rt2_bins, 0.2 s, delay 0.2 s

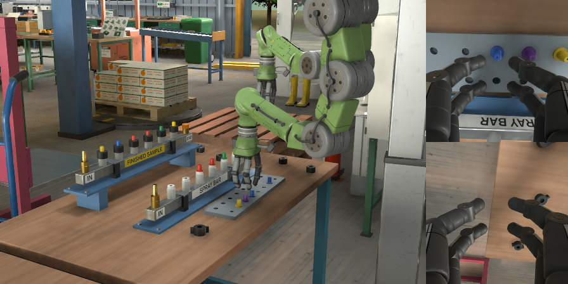R 433 -496 204, 0 0 -100, 0 100 0, 28, tips 18 -22 147, 18 21 147, -18 21 147, -18 -21 147. L 346 36 55, 0 0 -100, 13 99 0, 26, tips 18 21 147, 18 -21 147, -18 -21 147, -18 22 147. Base. Camera -148 1669 633, 34 -91 -26, -94 -35 0

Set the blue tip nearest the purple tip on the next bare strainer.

0 128 128 128 128 128 128 199 128 128 128 128 128 128 128 128 128 128 128 128 128 128 123 128 128 128 238 128 125 128 128 131 128 128 132 128 128 124 128 128 128 128
